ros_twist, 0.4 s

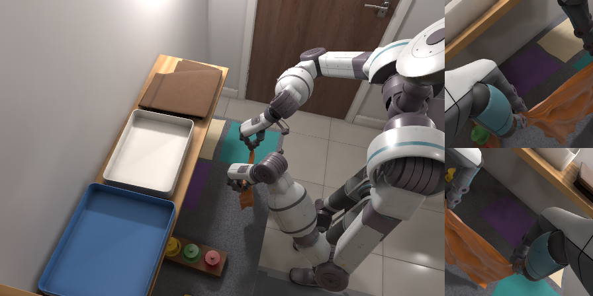R 468 -36 244, -8 0 -100, 98 20 -8, 0, tips 19 49 153, 30 60 154, 6 59 153. L 472 155 231, -8 0 -100, -98 17 8, 0, tips 21 -43 153, 30 -61 154, 6 -57 153. Base. Camera 420 898 1522, 10 -57 -82, -97 -23 4

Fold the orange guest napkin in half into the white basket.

right_twist: {linear: {x: 0.000, y: 0.000, z: 0.000}, angular: {x: 0.00, y: 0.00, z: 0.00}}
right_gripper: {position: 0.000}
right_thumb: {thumb_x: 0.000, thumb_y: 0.000, thumb_z: 0.000}
right_index: {index_x: 0.000, index_y: 0.000, index_z: 0.000}
right_middle: {middle_x: 0.000, middle_y: 0.000, middle_z: 0.000}
left_twist: {linear: {x: 0.000, y: 0.000, z: 0.000}, angular: {x: 0.00, y: 0.00, z: 0.00}}
left_gripper: {position: 0.000}
left_thumb: {thumb_x: 0.000, thumb_y: 0.000, thumb_z: 0.000}
left_index: {index_x: 0.000, index_y: 0.000, index_z: 0.000}
left_middle: {middle_x: 0.000, middle_y: 0.000, middle_z: 0.000}
cmd_vel: {linear: {x: 0.000, y: 0.000}, angular: {z: 0.000}}
